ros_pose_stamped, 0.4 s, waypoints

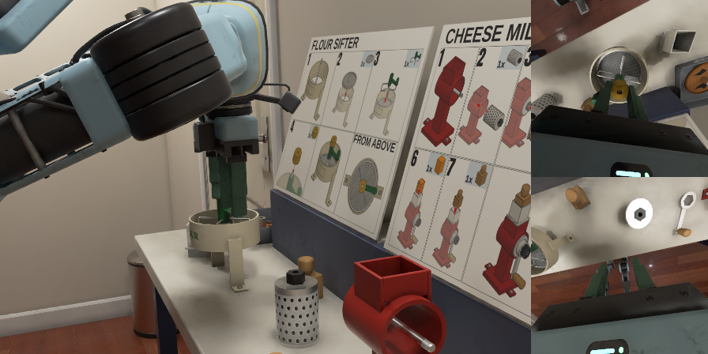R 451 -163 187, 0 1 -100, -2 -100 -1, 42. L 500 73 158, 0 1 -100, 59 81 0, 27. Base. Camera 207 -1016 388, 32 93 -19, 94 -33 -5
right_pose: {position: {x: 0.4514, y: -0.1635, z: 0.1871}, orientation: {x: -1.000, y: 0.009, z: 0.001, w: 0.005}}
right_gripper: {position: 0.0424}
left_pose: {position: {x: 0.4999, y: 0.0728, z: 0.1576}, orientation: {x: -0.310, y: -0.951, z: -0.002, w: 0.002}}
left_gripper: {position: 0.0270}
base: {forward: 0.0000, left: 0.0000, turn_left: 0.000}

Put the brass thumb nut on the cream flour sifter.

right_pose: {position: {x: 0.4513, y: -0.1634, z: 0.1869}, orientation: {x: -1.000, y: 0.009, z: 0.001, w: 0.005}}
left_pose: {position: {x: 0.4998, y: 0.0728, z: 0.1574}, orientation: {x: -0.684, y: -0.730, z: -0.001, w: 0.002}}
left_gripper: {position: 0.0005}
base: {forward: -0.0002, left: 0.0000, turn_left: 0.000}
